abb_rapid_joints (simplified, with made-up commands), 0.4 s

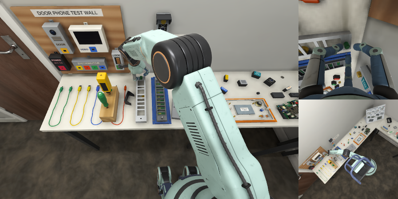R joints -28 47 70 -25 47 73, 597 256 65, 27 -14 -95, 83 -47 30, 32, tips 0 -24 146, 21 12 146, -21 12 146. Torso joints 249. Base. Camera 42 209 682, 52 -1 -85, -1 -100 0
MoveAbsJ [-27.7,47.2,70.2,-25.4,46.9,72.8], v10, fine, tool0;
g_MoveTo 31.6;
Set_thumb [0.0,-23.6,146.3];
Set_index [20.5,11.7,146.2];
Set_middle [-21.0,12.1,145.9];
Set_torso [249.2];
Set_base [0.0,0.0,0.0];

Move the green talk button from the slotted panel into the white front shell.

MoveAbsJ [-27.5,48.9,70.1,-26.0,45.5,73.7], v50, fine, tool0;
g_MoveTo 25.4;
Set_thumb [0.0,-20.6,145.3];
Set_index [16.9,9.5,144.7];
Set_middle [-17.9,10.1,144.8];
